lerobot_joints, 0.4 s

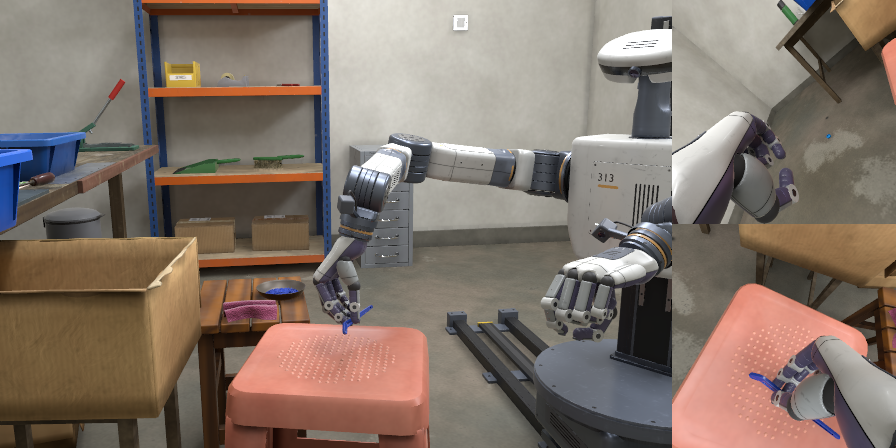R joints 100 31 -105 65 88 -74 97, 708 -206 529, -4 46 -89, 53 -74 -41, 0, tips 15 39 125, 21 55 126, 4 54 125, -13 51 121, -28 51 109. L joints 59 38 -43 100 39 -64 22, 689 176 595, 42 -3 -91, -85 35 -40, 4, tips 18 -33 107, 18 -61 108, 6 -44 74, -10 -40 66, -21 -38 59. Torso joints 215. Camera 1390 527 898, -65 -73 -20, -74 67 -1
{"right_j1.pos": 100.1, "right_j2.pos": 30.7, "right_j3.pos": -104.5, "right_j4.pos": 65.2, "right_j5.pos": 88.3, "right_j6.pos": -74.0, "right_j7.pos": 96.6, "right_grip.pos": 0, "right_thumb_x.pos": 15.0, "right_thumb_y.pos": 39.4, "right_thumb_z.pos": 125.0, "right_index_x.pos": 21.2, "right_index_y.pos": 54.9, "right_index_z.pos": 125.9, "right_middle_x.pos": 4.2, "right_middle_y.pos": 53.7, "right_middle_z.pos": 125.2, "right_ring_x.pos": -12.8, "right_ring_y.pos": 51.3, "right_ring_z.pos": 121.3, "right_little_x.pos": -27.9, "right_little_y.pos": 50.9, "right_little_z.pos": 108.7, "left_j1.pos": 58.8, "left_j2.pos": 38.4, "left_j3.pos": -42.7, "left_j4.pos": 100.3, "left_j5.pos": 38.5, "left_j6.pos": -64.3, "left_j7.pos": 21.8, "left_grip.pos": 5, "left_thumb_x.pos": 17.6, "left_thumb_y.pos": -33.1, "left_thumb_z.pos": 106.7, "left_index_x.pos": 18.1, "left_index_y.pos": -60.9, "left_index_z.pos": 108.2, "left_middle_x.pos": 6.2, "left_middle_y.pos": -43.9, "left_middle_z.pos": 73.7, "left_ring_x.pos": -9.9, "left_ring_y.pos": -40.2, "left_ring_z.pos": 65.9, "left_little_x.pos": -21.1, "left_little_y.pos": -38.4, "left_little_z.pos": 59.2, "t1.pos": 214.8}

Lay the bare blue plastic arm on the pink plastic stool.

{"right_j1.pos": 96.7, "right_j2.pos": 30.1, "right_j3.pos": -108.2, "right_j4.pos": 63.6, "right_j5.pos": 84.7, "right_j6.pos": -69.6, "right_j7.pos": 96.3, "right_grip.pos": 0, "right_thumb_x.pos": 16.8, "right_thumb_y.pos": 51.8, "right_thumb_z.pos": 120.9, "right_index_x.pos": 20.5, "right_index_y.pos": 46.2, "right_index_z.pos": 123.1, "right_middle_x.pos": 4.2, "right_middle_y.pos": 51.7, "right_middle_z.pos": 124.2, "right_ring_x.pos": -12.2, "right_ring_y.pos": 49.0, "right_ring_z.pos": 119.8, "right_little_x.pos": -27.8, "right_little_y.pos": 50.8, "right_little_z.pos": 108.7, "left_j1.pos": 58.8, "left_j2.pos": 38.4, "left_j3.pos": -42.7, "left_j4.pos": 100.3, "left_j5.pos": 38.6, "left_j6.pos": -64.3, "left_j7.pos": 21.8, "left_grip.pos": 5, "left_thumb_x.pos": 17.5, "left_thumb_y.pos": -33.2, "left_thumb_z.pos": 106.7, "left_index_x.pos": 18.0, "left_index_y.pos": -60.8, "left_index_z.pos": 108.1, "left_middle_x.pos": 6.1, "left_middle_y.pos": -44.1, "left_middle_z.pos": 73.6, "left_ring_x.pos": -10.0, "left_ring_y.pos": -40.4, "left_ring_z.pos": 65.5, "left_little_x.pos": -20.4, "left_little_y.pos": -38.6, "left_little_z.pos": 58.7, "t1.pos": 214.9}
